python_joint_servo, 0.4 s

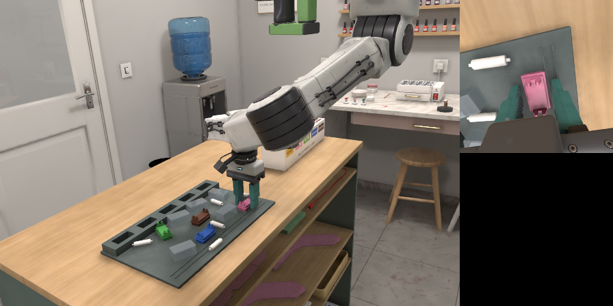R joints -100 77 114 117 -67 -75 53, 579 208 28, 0 0 -100, -97 -24 0, 40. Torso joints 527. Base. Camera -157 830 531, 74 -58 -35, -63 -77 -6
arm.servo_j([-1.748, 1.341, 1.993, 2.044, -1.163, -1.316, 0.926])
arm.gripper.move(0.040)
torso.move(0.527)
base.move(0.000, 0.000, 0.000)

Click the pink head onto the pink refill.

arm.servo_j([-1.748, 1.336, 2.000, 2.041, -1.155, -1.312, 0.927])
arm.gripper.move(0.000)
